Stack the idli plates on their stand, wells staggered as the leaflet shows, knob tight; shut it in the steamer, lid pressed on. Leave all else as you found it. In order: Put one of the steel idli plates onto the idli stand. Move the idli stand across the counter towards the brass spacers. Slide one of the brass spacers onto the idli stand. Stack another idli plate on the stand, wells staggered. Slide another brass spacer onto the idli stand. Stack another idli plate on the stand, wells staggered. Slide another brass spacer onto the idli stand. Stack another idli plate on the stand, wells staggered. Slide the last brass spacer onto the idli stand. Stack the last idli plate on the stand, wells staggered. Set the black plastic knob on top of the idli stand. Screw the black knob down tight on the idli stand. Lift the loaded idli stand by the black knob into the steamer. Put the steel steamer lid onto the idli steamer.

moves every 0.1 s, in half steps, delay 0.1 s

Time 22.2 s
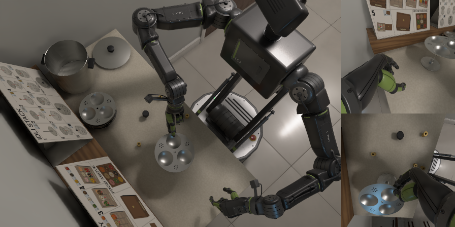C568 R510800352513555417487584553000t515537623i523550624m506550625r490543556l478542551e480743446 L554811293468579553586500552031t515485625i515421625m506457574r490460566l479461560e656786315

R500504504
hold
hold
hold
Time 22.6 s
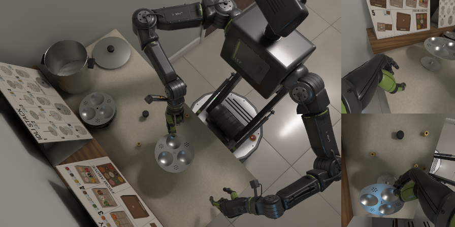C568 R510801352513555417488584553000t515537623i523550624m506550625r490543556l478542551e479744446 L554811293468578553586500552031t515485625i515421625m506457574r490460566l479461560e656786315

R500514502502500498500
R500532502504500498500
R500546504506500499500
R500554504506500499500
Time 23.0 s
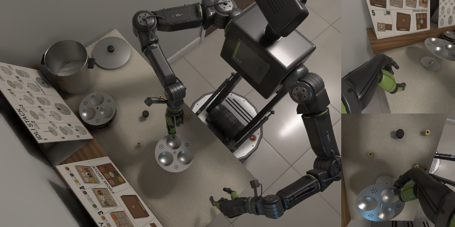C568 R510805351514556418489583555000t514538623i523550624m506549624r490543556l478542551e480746445 L554811293468579553586500552031t515485625i515421625m506457574r490460566l479461560e656786315

R502558504508500497500
R500556502506500499500
R500548502506500499500
R502538504e505514487
